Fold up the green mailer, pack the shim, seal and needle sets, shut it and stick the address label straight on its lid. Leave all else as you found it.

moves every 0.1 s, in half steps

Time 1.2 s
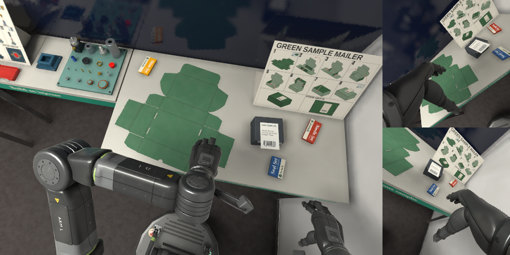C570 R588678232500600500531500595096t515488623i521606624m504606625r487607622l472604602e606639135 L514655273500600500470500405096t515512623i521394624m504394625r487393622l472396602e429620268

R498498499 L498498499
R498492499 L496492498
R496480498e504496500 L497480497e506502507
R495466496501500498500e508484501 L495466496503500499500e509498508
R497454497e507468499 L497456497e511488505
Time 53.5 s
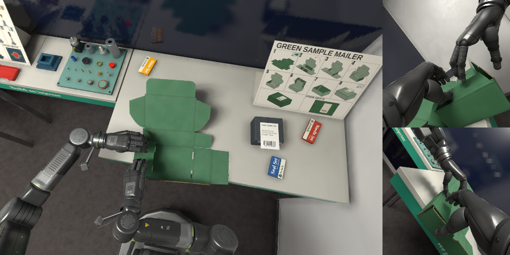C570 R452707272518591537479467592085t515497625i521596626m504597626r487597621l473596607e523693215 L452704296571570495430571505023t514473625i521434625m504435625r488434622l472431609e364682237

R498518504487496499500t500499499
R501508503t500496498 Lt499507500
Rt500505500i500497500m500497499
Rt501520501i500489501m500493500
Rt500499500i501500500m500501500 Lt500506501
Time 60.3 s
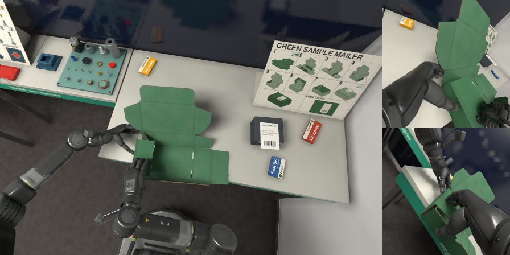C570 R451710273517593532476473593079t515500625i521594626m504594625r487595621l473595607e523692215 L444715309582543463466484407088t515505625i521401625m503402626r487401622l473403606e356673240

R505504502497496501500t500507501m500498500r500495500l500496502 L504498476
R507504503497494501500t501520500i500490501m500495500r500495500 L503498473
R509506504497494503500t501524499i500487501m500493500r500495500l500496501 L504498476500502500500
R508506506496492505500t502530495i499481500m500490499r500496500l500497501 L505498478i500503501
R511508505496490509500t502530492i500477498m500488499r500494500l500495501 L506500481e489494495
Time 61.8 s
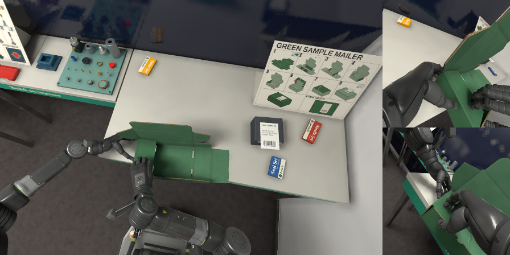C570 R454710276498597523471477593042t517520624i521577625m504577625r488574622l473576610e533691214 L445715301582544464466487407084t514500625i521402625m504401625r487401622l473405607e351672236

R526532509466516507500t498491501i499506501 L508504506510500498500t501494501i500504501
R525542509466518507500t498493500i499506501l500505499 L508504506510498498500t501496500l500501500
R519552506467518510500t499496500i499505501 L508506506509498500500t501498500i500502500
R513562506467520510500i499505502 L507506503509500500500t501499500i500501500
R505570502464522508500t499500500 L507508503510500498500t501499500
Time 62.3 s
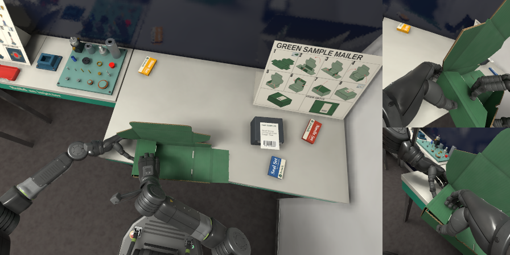C570 R456710278485599505487493599057t515508625i521581624m505580625r488582621l473584609e532691214 L445716301583546467466496406083t514501625i521404626m504403625r487402622l473406607e352675235

R502502505500500500500m499503500 L502502505497500501500t501499500l500501501
R502502501505492493500t500503500i499506503m499504501
Rt500503500i500504501
Rt501504499i500499499
Ri501499499
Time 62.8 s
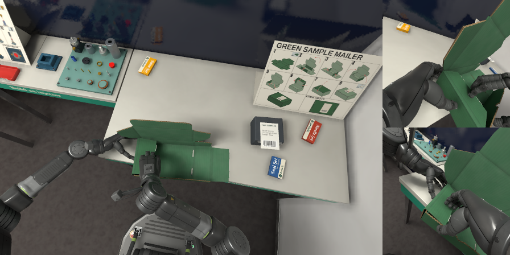C570 R456710279484598506488492599060t514509624i520585626m504583626r488582621l473584609e532691214 L445716302582546467465494406083t514501625i521403626m504403625r487402622l473407608e352674235

Rt501501500i501504499m500499500
Rt501500501i501498500 Lt501500500
R501502498t501512500i500495500m500497499r500497500l500497500 Li500501500
Rt501525497i500489500m500494499
Rt502532494i500485499m500493499r500497500 Lt501500500
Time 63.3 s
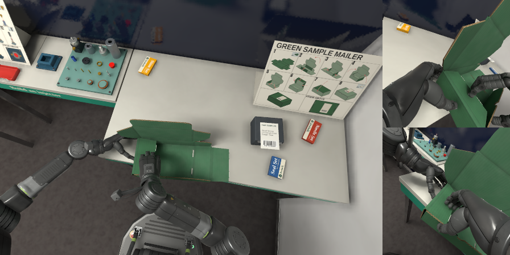C570 R456710279484599505488493599052t515514624i521584625m504580625r488580621l473582609e532691214 L445716302582546467465494406084t514501624i521403625m504403625r487402622l473407608e352674235

Rt502521496i500489499m500496499
Rt501515497i500491499m500495500r500495500l500495500
Rt501507499i500497500m500497500r500493500l500493500 Lt501501500
R500498500504498495500t501506499i500498500m500499500r500496500l500495501 Lm500501500l500499500
R497496497516496488500t500498501i500504501m500506501r500504500l500503501 L505498498498500499500t501503500i500502501r500499500l499497499
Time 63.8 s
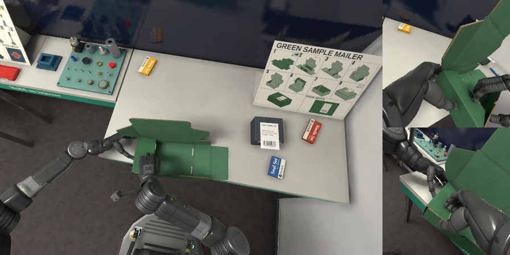C570 R456710279485599506487492599037t515522624i520575625m504573624r488574622l472576609e531691214 L444716303583546467466494406086t514501624i521400625m504401625r487402622l473407608e352674235

R494496493525492483500t500489501i501510501m500512501r500512500l500512501 Lt501505500i500500501m500499500r500497500l499494497
R492496492528492482500t500485501i501513501m500513501r500513500l500513499 L504496500496500498500t501505500i500499500m500498500l499493497
R494496493528492482500t500486500i501511500 L502496501496498500500
R495496491529492480500t500490499i500507499 L502496501t502502500i501500500l500496498
R495498491529492480500t500497499i500502499e502498501 L501496503497498501500
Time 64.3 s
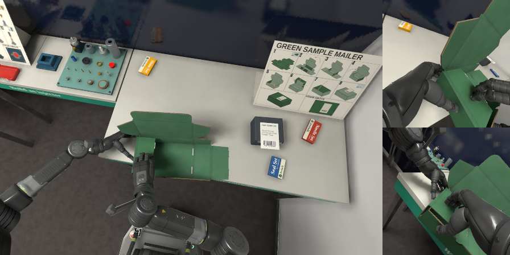C570 R455709279499596527479473594066t515506625i521588626m504587625r488587622l473586610e531692213 L445716303583545467467492406094t513508624i521399625m504399625r487399622l472400605e352674236

R493498490526492481500t500501500i500499500 L501496503t503500500
R496496494522494484500 L501496503498498499500t502499500
R498496495 Lt502498500
Rt500502500 Li500502500
Rt500504500i500498500m500499500r500496500l499500499 Lt502498501i500502501
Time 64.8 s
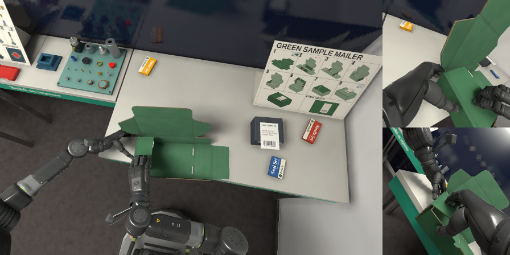C570 R454708278510589544470460587068t515505625i521588625m504588625r488588622l473586610e531692213 L445715304584544467468490406094t515508624i521399625m504399625r487399622l472400605e352674236

R503500499t501510500i500495500m500497500r500495500l499498499
R502500501495500502500l499501499 L502498496499500502500
R502502505487498505500t500505500i500499500m500498500r500501500l500503499 L502498495497500501500
R502504510480496506500t500497500i500504500m500501500r500505500 L503498493t501498500i499503500
R503506512477496507500t500494500i500505500m500502500r500506500l501502500 L504498491497498501500t500499500
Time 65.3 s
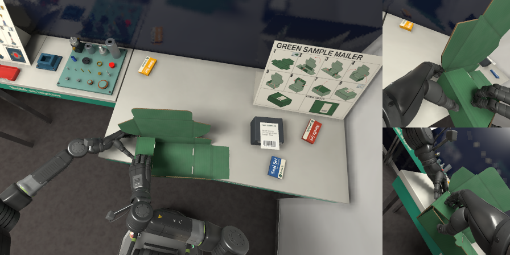C570 R454709278507592538470465589059t515511625i521584625m504586625r488584622l472587609e532691214 L445715304583544467468489406093t516507625i522399626m504399625r487399622l472400605e352673236

R502506510482496507500t500494500i500504500m500503500l500502499 L504498491497498501500
R501504503489498504500i500503500l500503499
R503504499m500501500
Lt501501500i500503501
Rr500499500l500499500
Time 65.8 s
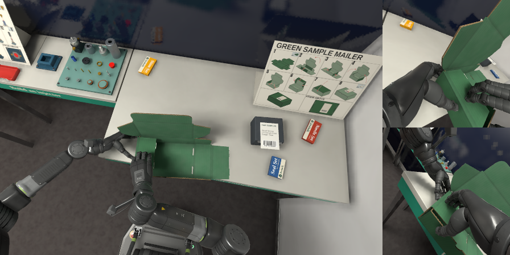C570 R454710280502596528469474591071t515503625i521590625m504589625r488589622l472591609e532690215 L445715303584544467469488406092t515506625i521399625m504399625r487399622l472400605e351673236

R506506501493502501500t500506500i500496500m500498500r500495500l500495501
R514510504483508504500t500512500i500494500m500497500 L503500497504500500500t501501500
R521516507473512506500t500511500e499492508 L503502497509500500500
R523520508470514509500t499503500i500497500m501500500r500501500l500502500e499492508 L503502499509500500500
R521524507472514510500t498497500i500501501m500503500r500505500l500504499 L503502499507500499500i500503501
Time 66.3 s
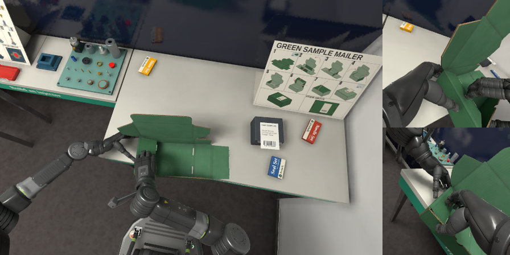C570 R456711280499599516475484596063t517509625i520588625m504586625r488585622l472586609e532689217 L445715302584545469469492405093t516507625i521399625m504399625r487399622l472400605e351674235

R516530507473514512500t498494500i501503501r500506500l501502500 L503504499507500499500t499500500
R510530507476516516500t498495500i501503500m500503500l500503499 L503502499507500499500
R501528503478518516500 L503502499509500500500i500503501
R494526499479518517500 L503500499509500500500
R487524501479518517500i501501500 L502502496507500499500
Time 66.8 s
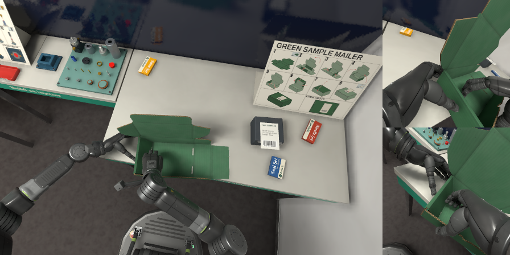C570 R457718281484599494493505600072t515503625i521590625m504590625r488591622l473589609e529691215 L445717303584546473469500405092t515507625i521401626m504399625r487399622l472400605e352677233

R485520500483514514500t500501500 L501502498512500499500
R485512495490510509500 L503506499518500499500
R486506492496506505500l499503499 L505508498521502496500t500499500
R486504492497504503500 L505510498524500495500i500501500
R485506489497504503500 L508510497521500496500
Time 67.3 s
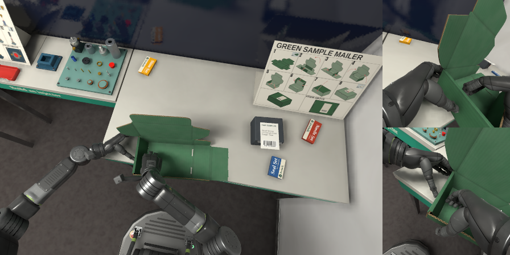C570 R454721280476596487501514599073t515502624i519592625m504590625r488591622l472590609e525693214 L445718304586548480469516406095t515509624i521401626m504399625r487399622l472400605e355683228

R483506488497502503500t501502500i503499501 L514506497514500497500
R481506489497500503500i503498501l500502499 L518504499507500499500t501495501
R477504492t501500500 L520506498504498500500t501493502i501500500
R475506493t500499500i505497501 L521506496505498498500t501491502
R472506494i507496501 L524508495505498498500t501488503
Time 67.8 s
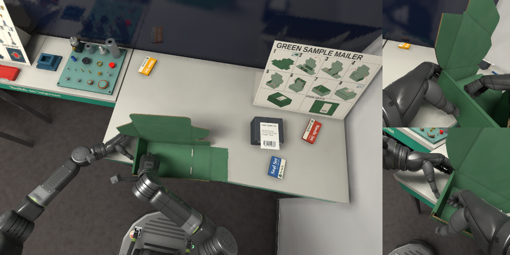C570 R451721279474596488506514599072t515504625i515592625m503590625r488591622l473589609e522694214 L446719304586548483468523408096t514515622i521401626m504399625r487399622l472400605e357686227

R470506493 L528510495t501486503i500499499
R469506495i509495501 L530510496505496498500t501484504i500499500
R474506495i510494501 L530510496t501482504i500499500
Lt501481504
Ri509494501 L524506495t502479505
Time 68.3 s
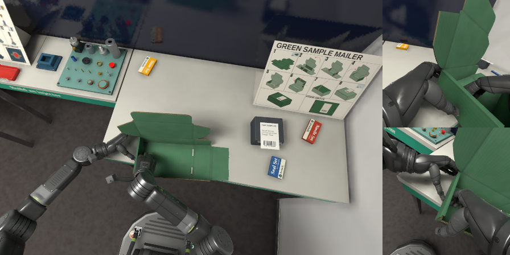C570 R448722279475596487506515599073t515503624i517592625m504591625r488591622l473589609e520694214 L447719304585549482467524409096t514515622i521399625m504399625r487399622l472400605e358686227

Lt502478505
Ri509493501 Lt502476505
Ri510493501 L524506495504494495500t503474505i500501500
Ri510492501 Lt503473505
Rt499501500i510492501 Lt503471505i500501500
Ri510491501 Lt504470505
R485502494498492505500t499498500i511494501m500502500r500503500l499506498 L520506498t504472506i500498500m500498500r500497500l500498499
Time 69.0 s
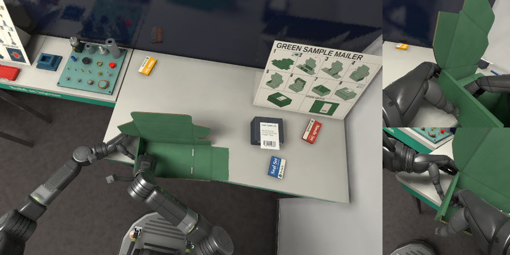C570 R448722279475596487507515599073t515503624i519592625m504591625r488591622l473589609e520694214 L447719304585549482467524409096t514514622i521400625m504399625r487399622l472400605e359686227

R489502491496492505500t499497500i511494501 L513504499t504473506
R493502490494492504500t499495500i511497501m500505500r500505500l499507497 L505502502t503477505i500496499m500496500r500495500l500496498
R496502489494492504500t499496500i510497501 L498500504e498506490
R496504489494492504500t500496500i509498501m500505500r500505500l500504498 L477496507t502476505i500501500m501500500r500501500l499500500
R499506488492494503500t501498500i508497501r499504500 L446494509i500502501m500502500l500501501
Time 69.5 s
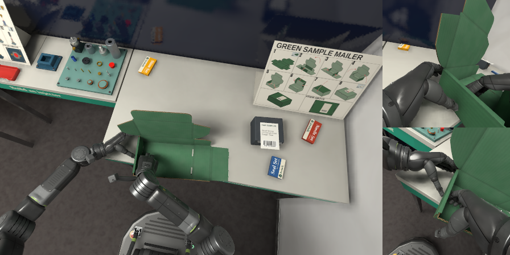C570 R449722278473595485507518598083t514497624i526595626m505595625r489596621l473594607e520694214 L444719305586548483468525409091t515501626i521395624m504395625r487394622l472397603e357686226

R501512492490496502500i506498501m499504500r498504500 L422494508t501499500i500504501m500504500r500504500l500503502
R504520495488496501500i502499501 L413494504502498501500i500506502m500501501r500503500
R502524495487498501500i501500500r497503500 L427488492507500503500t499500499i500510502m500503500r500505500l500503502
R502526495488498501500i500501500m498504500r496504501 L451484472515500506500t499508498i500503500m500504500
Ri499502499r496504501 L473478458520502509500t499501500i500501500m500502500r500504500l500503501e453482458
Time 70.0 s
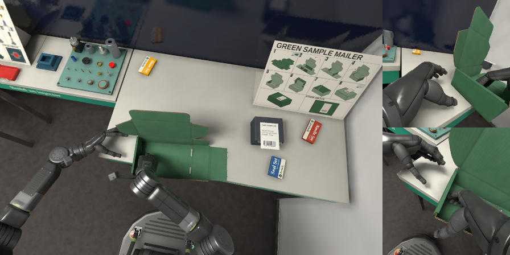C570 R449722278473594481506521598084t515496624i528594627m505596625r489597621l473596607e520693215 L425717303585551488469530410078t516496626i521405627m504400625r487401622l472401605e348684219

Ri499503500r496504501 L484476452523504512500t499509498i500496499m500501500r500501500l500499500
Ri498503499m498504501r496504501 L486474452523504512500t500502499i500502499m500505500r500505500l500501500
Ri498503499m499504501 L487476451523504512500i500502499m500504500l500503502
Ri498502499 L485476450524502510500t500498499i500503499m500505500r500505500l500505502
Ri498502499m499505500 L484476452524502510500i500504500m500505500r500504500l500505502
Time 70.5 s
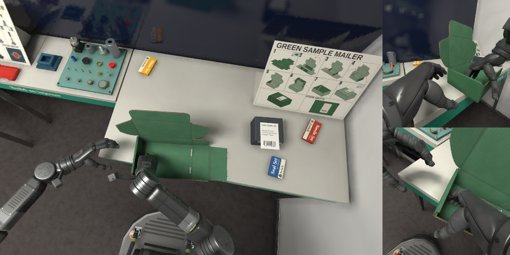C570 R449722278473595482505520598086t515496624i525598625m503597625r488598621l473596607e520693215 L420710290579561498463546420081t515501625i521405625m504405625r487407622l472405607e337678206

Ri497500500m500505500r496505501 L488478453523504512500t500493500i500505500r500505500l500506502
Ri497500500 L491478457523504512500t500495500i500506500m500505500r500504500
L497478466523504508500t500495500i500505500m500505500r500505500l500505501
L508480477524506506500t500496500i500505500m500505500r500504500e495498472
L521484492525506507500t500496500i500505500m500505500r500505500l500505500
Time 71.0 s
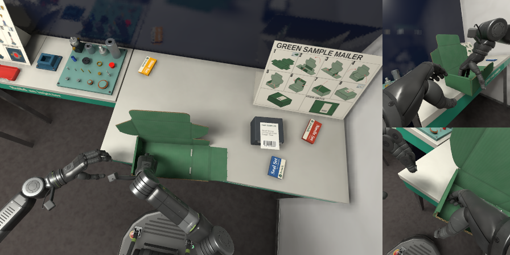C570 R449722278473595482505520598087t515496624i521598625m503599625r488598622l473596606e520693215 L418705279573567511455559433066t515494625i521413625m504413625r487414622l472413609e332675195

Rr496505500 L534486506526506505500t500496500i500505500m500505500r500504500
L542486518525506502500t500496500i500505500m500505500r500505500l500505500
Rm500503500 L547486523525508502500t500496500i500505500m500505500r500504500
L548488525526508500500t500496500i500505500m500505500r500505500l500504500
Rm501502500 L550488526528508501500t500496500i500504500m500505500l500503500
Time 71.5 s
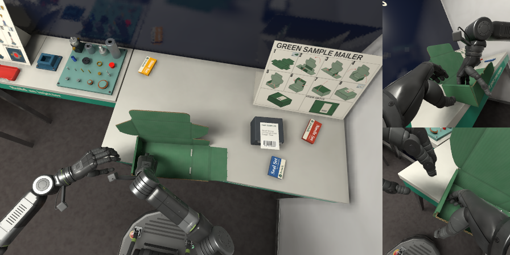C570 R449722278473595482505520598088t515496624i521598625m504599625r488598622l473596606e520693215 L428701283572565523450572452052t515488625i521421625m504421626r487421622l472419609e340683198

Rr496506500 L550488526528508501500t500496500i500505500m500505500r500505500l500505500
L548488525526508500500t500496500m500504500
L548488525525508502500t500495500i500505500m500505500r500505500l500505500e538526528
Rr496506499 L550488526527506503500t500495500i500504500m500504500r500504500e537522529
Rm500501501r496507499 L548488525528506501500t500495500i500505500m500505500r500505500l500505500
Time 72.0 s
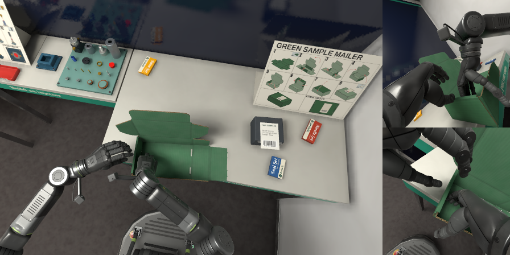C570 R449722278473595482505520598088t515496624i521598625m504599625r488598622l473596606e520693215 L441697290574559533446581476038t515482625i521428625m504428625r487428622l472426609e351692206

Rm500500501 L548490525526508500500t500495500i500504500m500504500r500504500
L546500529522506501500t500495500i500505500m500505500r500505500l500505500
L543518532513504501500t500495500
Rm500500501 L531532529506502501500t500495500i500503500m500503500r500503500l500503500
L518538519t500497500
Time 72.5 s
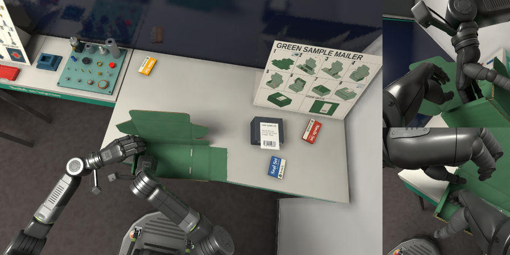C570 R449722278473595482505520598088t515496624i521598625m504599625r488598621l473597606e520693215 L452699297575553539445583492025t515475625i521434625m504434625r488434622l472432609e365698212

Rm500499501r496508500 L509538510t501488497i500507499m500504499
L502528505t500498500i500501500m500501500
L501522503m500499500
L500520504
Rm500498501 L500522504m500499500
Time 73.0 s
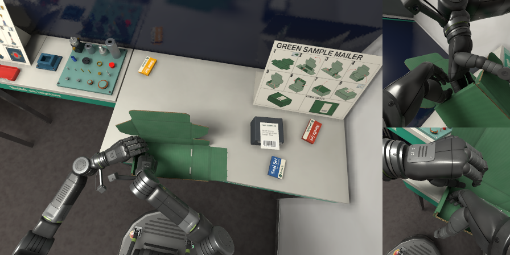C570 R449722278473595482505520598088t515496624i521598625m504600625r488598622l472597606e520693215 L453705297575553539445584493016t515466624i521436625m504435625r488435622l472433609e369700212

Rr496508499 L503526503t499506501
Rm499497501 L503532503t499509501
L502536505t499513502e508506497
Rm499496501 L502536505t500517503
L504534506t500521504
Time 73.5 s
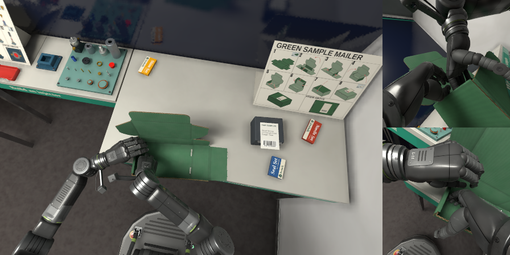C570 R449722278473595482505520598088t515496624i521598625m504600625r487599622l472597606e520693215 L452707297575553540445583493007t515457621i521436625m504435625r488435622l472433609e369700212

Rm500495501 L504522506t501525504
Rm500494501 L504498506t501528504
L504484506t501530504
L500490504t501525503
Lt500518501
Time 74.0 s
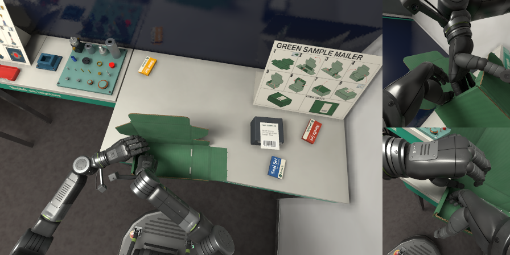C570 R449722278473594482505520598087t515496624i521598625m504598625r488596622l472597606e520693215 L454704298575554539444583492026t517477625i521436625m504435625r488435622l472433609e368699213

Rm499496500 Lt499513500
Rr495510499 L496506500t499510500
R506522492t500501500i500499500m499499500r499501500l500499500 Lt498508500
R508510492t500509501i500495501m501500500r499498500e505496502 Lt499506500
R508496491t500519501i500490501m500498500r499494501l500498501 Lt499505500
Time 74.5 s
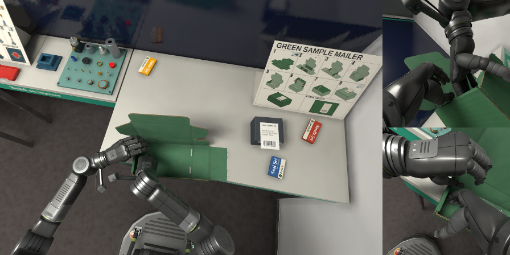C570 R449722277473594480505522598083t515498625i521597626m504596625r489600621l473594607e520693215 L454704298575553539445583493027t516478625i521436625m504435625r488435622l472433609e368700212

R507484490491500500500t501531499i500484501m500492500 Lt498504500
R509464489496500498500t501527498i500485500m500491500r500493501l499499500 Lt498503500
R516440488505498493500t502525494i500484498m500488499r500496500 Lt497502500
R532428486511494490500t501512496i500491498m500492499e534470526 Lt498502500
R548426486515488487500t500494501i500501500m500498500r500498500e565450537 Lt498501500
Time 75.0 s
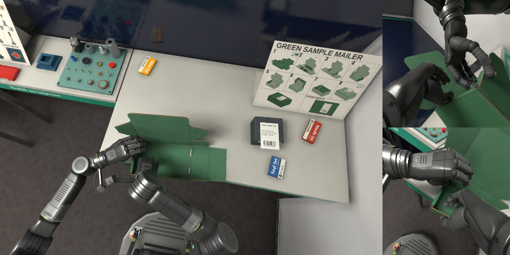C570 R453710274478596481504520598027t517535621i521573625m504582625r487591622l472592608e524690218 L453704298575553539445583492025t514475625i521436625m504435625r488435622l472433609e368699212

R560436492515478487500t498482503i500506501m500499501r500492500l500493501e577448529 L500494500498502504500t499503500i500497500m500498500r500498500l500498500
R564462499510470491500t498473503i500512501m500505501r500496500l500497501e575464504 L499472497494502513500
R563484506509464495500t499486501i500503500m500498500r500492500l500494501 L502462495490504522500t500502500i500497500m500497500r500497500l500497500
R562492508510464498500t500489500i500505500m500503500r500501500l500501500 L508474492490506528500t501498500
R561496509509464500500t500496500m500501500r500501500l501500500 L513492490488506532500i500498500m500498500r500498500l500498500
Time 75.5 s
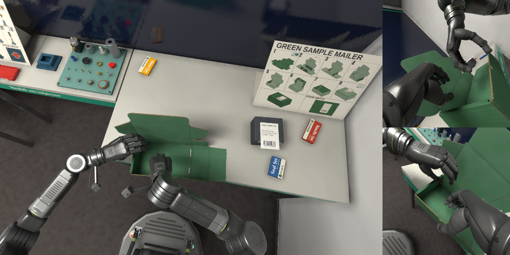C570 R468701274489599487482510598055t515512625i521582626m504583625r487583622l472586609e544681219 L453700297569564535435576490030t514478625i521433625m504433625r487432622l473430609e358691220

R561496509507462499500t500495500i500505500m500504500r500504500l500504500 L515498491486506533500
R561496509507462499500i500502500l500502500 L515498491486506533500t501500500i500497500m500498500r500498500l500498500e475436561
R560496509509464500500 L514498493486506531500e490444559
R560496507510464498500l500499500 L514500493486506531500t500502500i500498500m500498500r500497500l500497500
R560496507510464498500 L517500492486506533500t500502500r500498500l500498500
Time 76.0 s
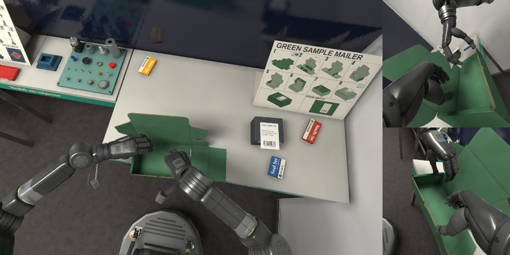C570 R486701277494600493447503585065t515507624i521586626m504587625r487587622l472589609e559675211 L456701295545587521414549486031t515476625i521429625m504430625r487429622l473427609e353676235

R560496509509464500500t500501500i500502500r500499500 L517498492487506534500t500503500i500498500m500498500r500498500l500498500
R562496508507464499500t500507500i500499500m500498500 L517500492487504534500m500498500
R568500508511464500500t500502500i500498500r500498500l500498500 L517500492486504533500t500503500i500497500m500497500r500498500l500498500
R581508509514466504500t500510500i500496500m500497500 L517500492486506533500l500498500
R592520510516474509500t500501500i500501500l500498500 L516500494487506534500t500502500i500498500m500498500r500497500l500497500
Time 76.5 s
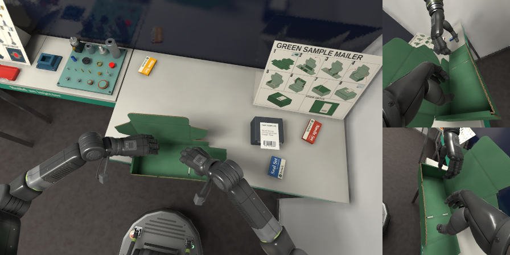C570 R504701280495600501422496563058t515512625i521585626m504585625r487585622l472587609e570669203 L459702293517598508402518487039t515480625i521426625m504426625r487426622l473424609e362669248

R594530510519488517500i500497500m500497500r500497500l500497500 L517502492487506534500
R592538510521498522500t500501500m500495500r500495500l500495500 L514500493489504526500m500499500
R588542508520502524500t500501500r500495500 L507498494494502513500
R586542507518504523500t500504500i500496500m500495500r500495500l500495500 L499498497
R586544509518506523500i500496500m500496500r500496500
